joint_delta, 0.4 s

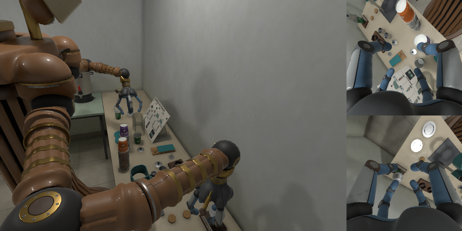R joints 88 92 -94 103 91 -86 -66, 548 -621 349, 0 0 -100, 16 99 0, 56, tips 0 -38 179, 37 0 179, 1 38 179, -38 0 179. L joints 86 80 -97 142 96 -64 51, 428 195 353, 4 -56 -83, -100 3 -7, 98, tips 0 59 179, 58 0 179, 0 -59 179, -59 0 179. Torso joints 426. Base. Camera 237 -869 948, 40 77 -50, 91 -40 10

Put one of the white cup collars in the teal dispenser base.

R499501499503496501504501t500500500i500500500m500500500r500500500 L625554499473565449497499t500500500i500500500m500500500r500500499 B500500500
